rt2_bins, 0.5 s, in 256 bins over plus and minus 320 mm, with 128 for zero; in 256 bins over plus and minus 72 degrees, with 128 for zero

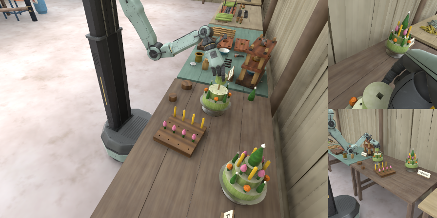R 720 25 265, 33 18 -92, 48 -88 0, 39, tips 18 16 148, 20 93 150, 8 54 76, -14 52 68. Base. Camera 864 -994 847, -34 67 -66, 88 47 2

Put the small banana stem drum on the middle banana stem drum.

0 128 128 110 128 128 128 203 128 128 128 128 128 128 128 128 128 128 128 128 128 128 128
